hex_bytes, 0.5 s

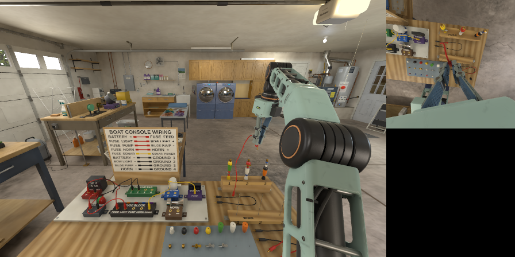R 290 258 562, -4 99 11, 93 0 37, 11. Base. Camera 681, 0 34 94, 100 0 0

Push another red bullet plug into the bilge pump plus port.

8CD84754D71CB24B48FFF800800800
